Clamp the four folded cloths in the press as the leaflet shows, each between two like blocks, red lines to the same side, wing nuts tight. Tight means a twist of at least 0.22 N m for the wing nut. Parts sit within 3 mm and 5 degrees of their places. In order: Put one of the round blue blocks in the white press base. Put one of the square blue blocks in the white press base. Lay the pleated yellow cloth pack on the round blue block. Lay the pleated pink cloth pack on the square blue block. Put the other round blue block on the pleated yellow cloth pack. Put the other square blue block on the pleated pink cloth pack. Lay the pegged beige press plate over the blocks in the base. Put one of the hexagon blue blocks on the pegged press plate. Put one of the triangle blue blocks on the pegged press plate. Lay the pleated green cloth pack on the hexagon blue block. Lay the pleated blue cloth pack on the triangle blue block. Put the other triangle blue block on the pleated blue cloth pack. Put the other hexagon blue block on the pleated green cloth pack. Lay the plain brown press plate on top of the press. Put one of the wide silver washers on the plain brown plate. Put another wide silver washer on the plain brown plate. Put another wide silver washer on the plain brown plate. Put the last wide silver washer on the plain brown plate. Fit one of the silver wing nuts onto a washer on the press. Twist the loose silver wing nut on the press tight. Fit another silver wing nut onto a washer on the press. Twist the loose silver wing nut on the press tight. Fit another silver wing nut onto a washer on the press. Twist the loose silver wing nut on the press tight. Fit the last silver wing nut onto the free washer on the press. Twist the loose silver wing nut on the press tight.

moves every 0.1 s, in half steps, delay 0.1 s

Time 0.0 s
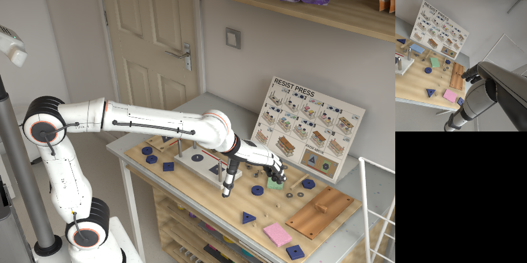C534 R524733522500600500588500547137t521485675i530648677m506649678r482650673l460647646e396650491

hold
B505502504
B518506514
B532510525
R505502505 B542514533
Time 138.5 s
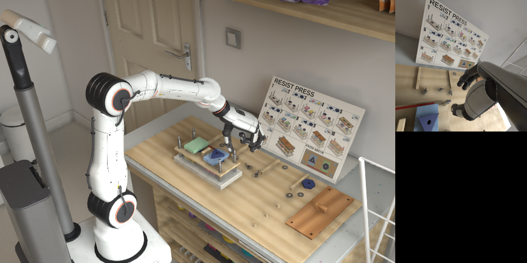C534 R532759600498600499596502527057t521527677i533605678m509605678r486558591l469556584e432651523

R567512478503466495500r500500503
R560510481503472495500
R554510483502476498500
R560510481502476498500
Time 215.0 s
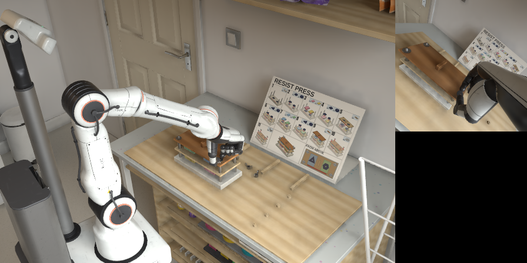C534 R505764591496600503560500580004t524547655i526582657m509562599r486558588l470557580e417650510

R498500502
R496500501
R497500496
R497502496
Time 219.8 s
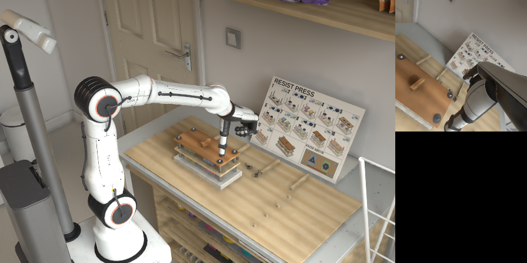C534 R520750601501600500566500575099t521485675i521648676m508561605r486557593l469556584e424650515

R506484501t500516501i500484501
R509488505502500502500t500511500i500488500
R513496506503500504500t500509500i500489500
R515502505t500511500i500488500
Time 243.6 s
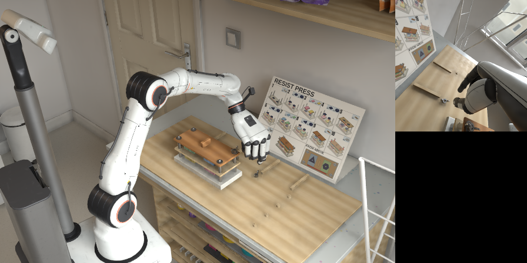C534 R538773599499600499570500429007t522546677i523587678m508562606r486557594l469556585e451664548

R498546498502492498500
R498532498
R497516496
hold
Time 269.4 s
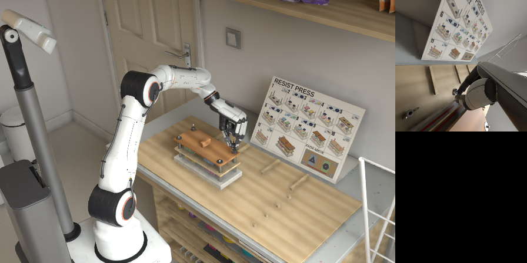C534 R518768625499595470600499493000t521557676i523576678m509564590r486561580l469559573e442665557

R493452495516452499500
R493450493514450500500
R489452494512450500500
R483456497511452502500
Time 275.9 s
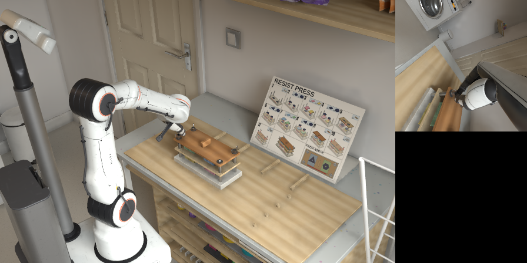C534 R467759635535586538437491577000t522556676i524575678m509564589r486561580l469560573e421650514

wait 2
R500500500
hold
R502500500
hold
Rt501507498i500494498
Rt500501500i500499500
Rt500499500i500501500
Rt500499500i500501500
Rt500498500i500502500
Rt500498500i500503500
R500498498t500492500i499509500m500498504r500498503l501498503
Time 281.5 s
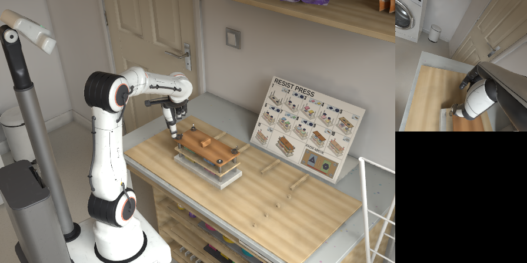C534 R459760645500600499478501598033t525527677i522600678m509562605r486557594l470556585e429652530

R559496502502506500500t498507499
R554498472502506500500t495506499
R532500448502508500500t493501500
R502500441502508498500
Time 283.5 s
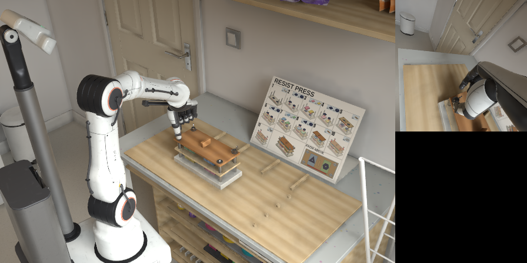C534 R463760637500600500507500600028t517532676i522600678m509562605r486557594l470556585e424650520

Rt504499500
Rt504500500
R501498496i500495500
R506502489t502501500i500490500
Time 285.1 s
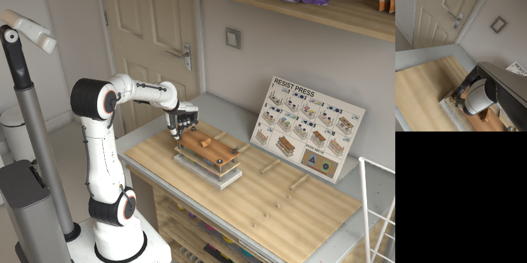C534 R465760633500600501547499588000t520549675i523580678m509561601r486557590l470556581e421650515

R497502494498538500500t504513496i503481493r500500496l501501497
R497502494498540500500t505509498i503484495m500500496r500501496l500501497
R499502494498546498500t505506498i502487495m500500496r500501496l500501497
R499502494498552498500t505504499i502489496m500500496r499501496l500501497
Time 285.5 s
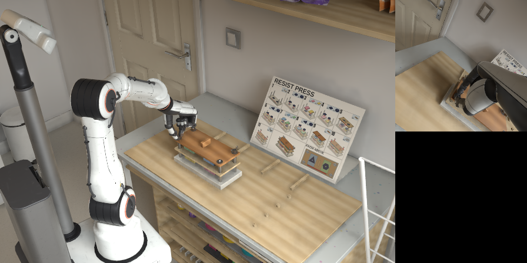C534 R465760633500600501570500571001t519549675i523580678m509562595r486558585l470558576e421650517

R499502496498552498500t505501500i501492497m500500496r499501496l500501497
R497502496498552500500i500493498m500501497
R497502496498552500500t503504499i501491497m500501497r500502498
R497502496498554500500t503505499m500502498
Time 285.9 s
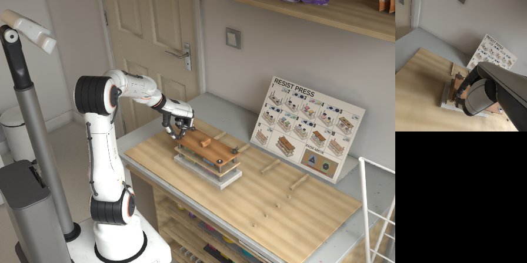C534 R465760633500600501594499535003t518547675i523580678m509563590r486559580l469559573e422651524

R497502496498554500500t504506499i502490497r500502499
R497502494496552501500i501490497
R497502496496552501500
R497502496498554500500
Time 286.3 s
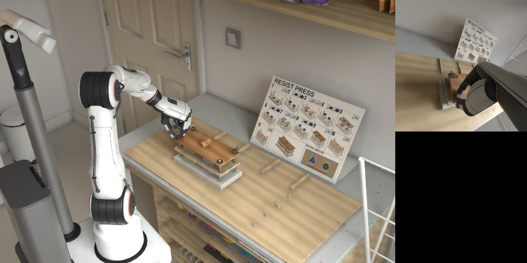C534 R465760633500600501600500502004t517547675i524580678m509564589r486561580l469559573e422653535

R497502494498552500500t506505500i501492498
R495502495498554500500t506503500i500493498
R495502497496554503500i500494499m500499502r499500501
R495502497496552503500t507502500i500495499m500499503r500499503l501499502
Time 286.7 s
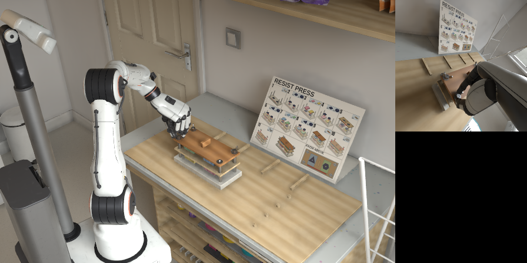C534 R466760633501600501591499459004t514547675i524580678m509564589r486560580l469559573e423657546

R495502497498554502500t508501501m500499505r500499504l501499504
R495504495498550502500m500499506r500499505l501498504
R495504495498532502500t510501501i499498499m500499506r500499505l501499504
Ri498503499m500499505r500499504l501499504
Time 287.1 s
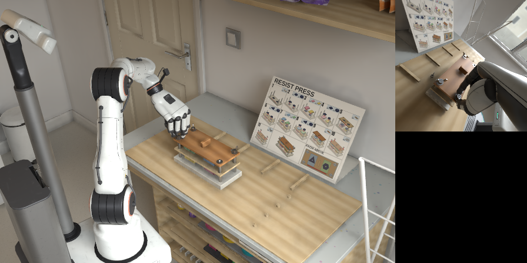C534 R466760633501600501575500434004t511546676i524579679m509562595r486559585l470557577e425661554

Ri498501500m500500504r500499504
Ri498503500m500500503l500499503
R495502495498500502500t510500501m500500502r500499502
R497502496498494502500i498503500m500500502r500500502l500500502
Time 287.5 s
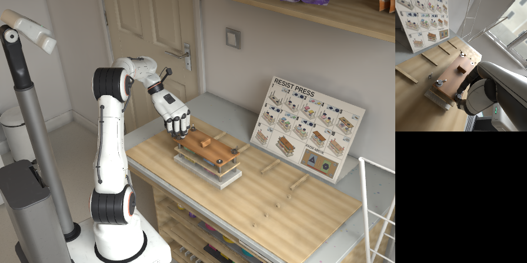C534 R466760633501600501575500433004t511546675i524581678m509562601r486558590l470556581e425661554

R497500496500486500500i498505500m500500503r500500503l501500502
R499500496500482500500m500500503r500500503l500500502
R501498496500480500500t511500501i499505500m500500503l500500502
R502498498500480500500t511499501i498506501l500500501
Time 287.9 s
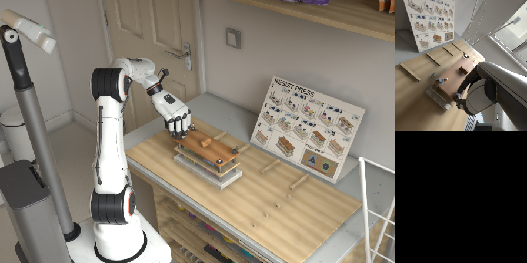C534 R466760633501600501583500445005t514546676i523583677m509562605r486557593l469556584e424659551

R502498498500482500500t511500501r500500501
R502498498500482500500t512500501i499505501
R502498500500482498500
R502498502502482498500t510501500
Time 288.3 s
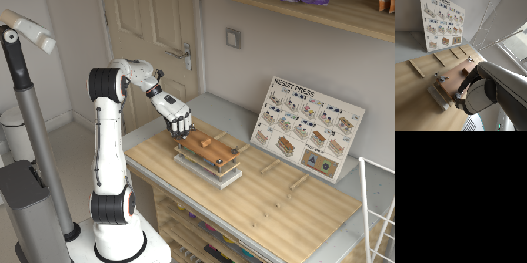C534 R465760632501600500590500456009t519545677i522588678m509562606r486557594l469556584e423657546

R503496504502482500500t509501500i500499500
R502490502t509501500i500498500
R502484502i500498500
R503482504500500500500t507503500
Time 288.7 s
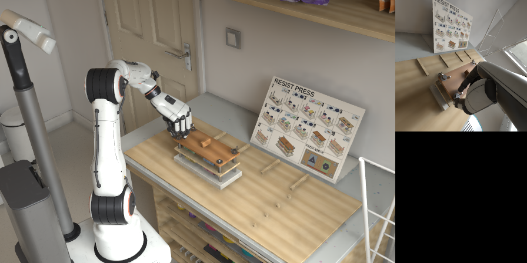C534 R465759632501600501594500465010t522544677i522588678m509562605r486557594l469556584e423656543

R502484502
R502488502t506505499
Rt505506499
Rt504507498
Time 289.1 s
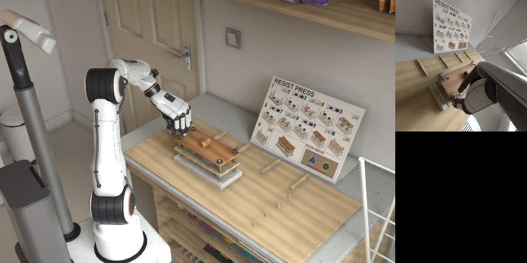C534 R465757633501600500594499465010t524543678i522587678m509562605r486557594l469556584e423656543

Rt504507498
R504494499t503508498
R504478499
R508462499500496500500t502508498
R522456500504484499500t499503499
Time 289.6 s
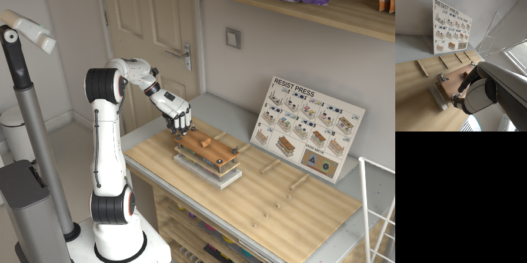C534 R466754633501600501594499466004t526549676i522587678m509562605r486557594l469556584e423655542

R541458501508472499500t496497501
R555472503512464498500t496496501
R562486504514458498500t497496501
R566494505516458497500
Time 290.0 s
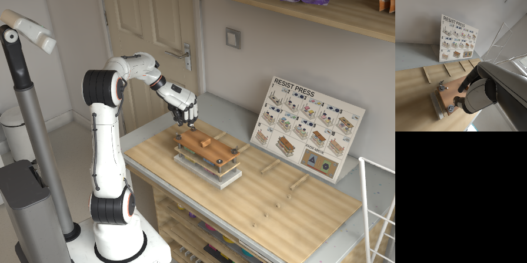C534 R475747634501600506599500488006t523548677i522587678m509562605r486557594l469556584e424652531

R568496504516458499500
R568498504516456501500
R566498505517456503500
R562498504517462503500
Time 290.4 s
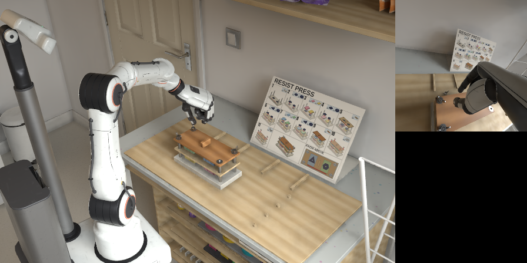C534 R491747637494598517597502525007t522547677i522587678m509562605r486557594l470556584e425651523

R558498504514466502500
R553498503513468502500
R547498502511474502500
R541498503511478502500
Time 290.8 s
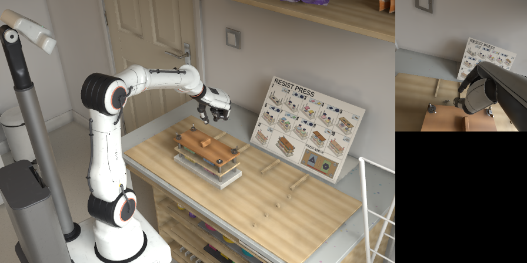C534 R502748638487597522588502548007t522547677i522587678m509562605r486557594l470556584e428651524

R539500503511478502500
R537506502509478503500
R535516502509478505500
R533520502509476505500
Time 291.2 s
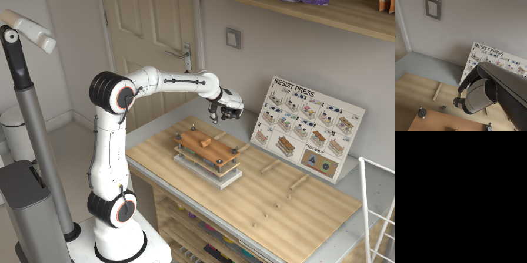C534 R508749639481595524580501561007t522547677i522587678m509562605r486557594l470556584e434652528

R529526503509474507500
R519538503510470508500
R513548504510468508500
R507556503510464510500
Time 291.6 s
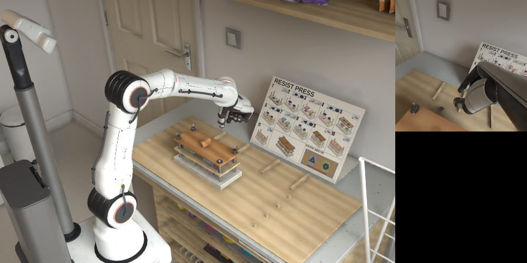C534 R513756640471593523565501576007t522546677i522587678m509562605r486557594l470556584e445657534

R500562502510460512500
R496566503508458513500
R492564503508458513500
R485564505506470511500
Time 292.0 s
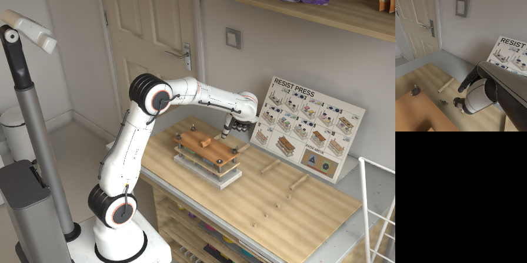C534 R513769641458589517539501592007t522546677i522587678m509562605r486557594l470556584e461666543

R481560505503484508500
R478546504
R482532503
R488516500
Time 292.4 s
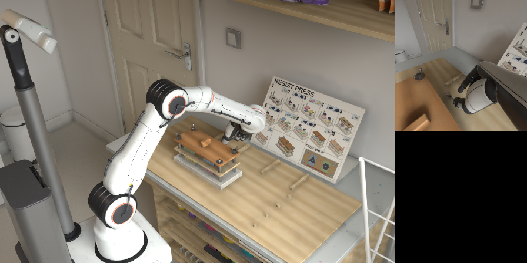C534 R508782642452587513528500596007t522546677i522587678m509562605r486557594l470556584e466671547

R496506499500500500500
R500498498
hold
hold
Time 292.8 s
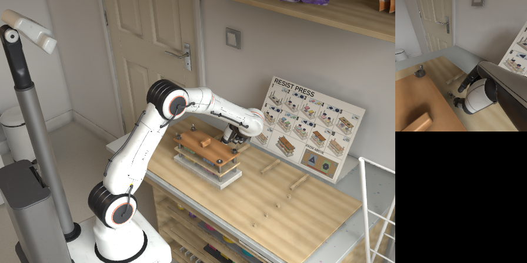C534 R508783642452587513528500596007t522546677i522587678m509562605r486557594l470556584e466672548

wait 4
R490512502
R482526503
R480530503
R484522503
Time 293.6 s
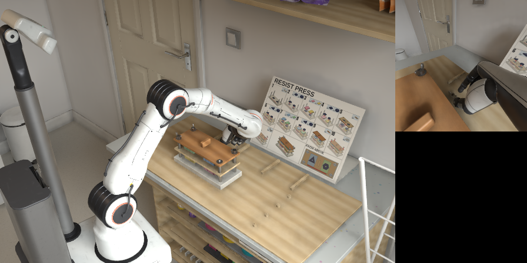C534 R505786643452587513528501596007t522546677i522587678m509562605r486557594l470556584e466673549

R492512499502500500500
hold
hold
hold
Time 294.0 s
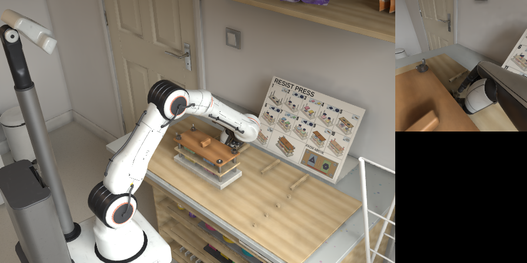C534 R504789644452587514528500596007t522546677i522587678m509562605r486557594l470556584e466673550

Rt500506500i501494500
hold
Rt500506500i501494500
Rt499505500i500494500
Rt499505500i500494500
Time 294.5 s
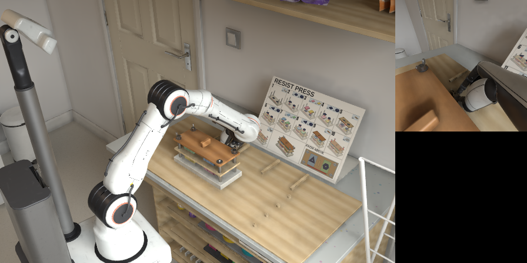C534 R504789643452587514528500596000t522552677i523581679m509562605r486557594l470556584e466673550

Rt499506499i501493499
Rt499503499i500497499
Rt500506498i501494498m500500499r500500499l501500499
Rt501510497i502491497m500499495r500500496l501501496
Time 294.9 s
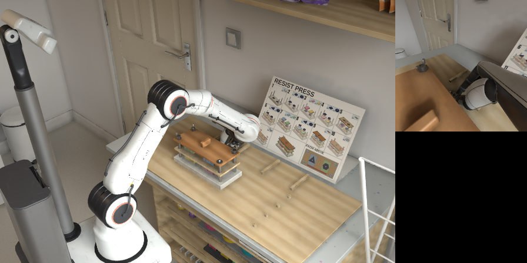C534 R504789643452587514528500596000t522554677i523576679m509562605r486557594l470556584e466673550

Rt500506498i501494498
Rt500506498m500500495r500500496l501500496
R498488498m500500495r500500496l500500497
R500472498r500500496l500501497
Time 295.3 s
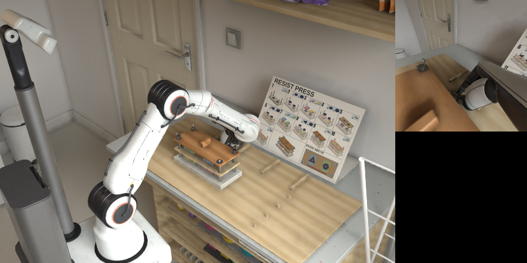C534 R504788643452587514528500596000t522555677i523576678m509561598r486557588l470556579e466673549

R500446498500498500500m500500496r500501496l500501497
R500420498500494500500
R501402496502482500500t501506498i501494498m500501497r499501497l500501498
R501398494502468502500t501507498i501492498m500501497r499501497l500501498
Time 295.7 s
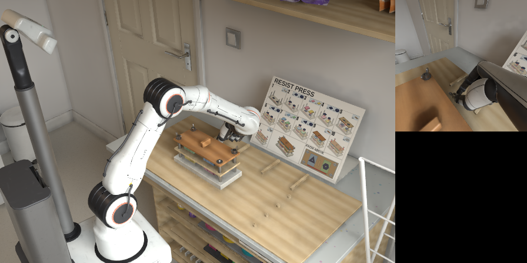C534 R504776643452587513524499597000t522555677i523576678m509562595r486558585l470557576e462668546

R502406479502458502500t501509497i501491497m500501497l500501497
R503414461502452502500t502510497i502490496m500501497r500501497
R505430438503452504500t502511497i502489496m500501497r500502498l500501498
R507452422501454504500t502513496i502488496r500502498
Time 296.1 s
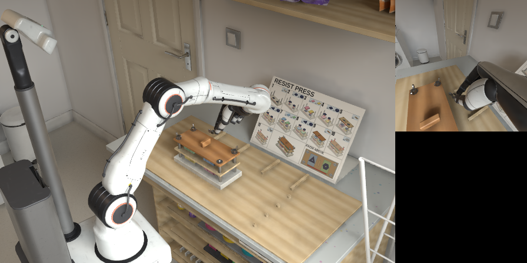C534 R505755635451587498490497599000t522556676i524575678m509563590r486559581l469559573e465670545

R507474410501452504500
R506490404501452506500
R506502404499452506500t502512496
R508506403499452506500
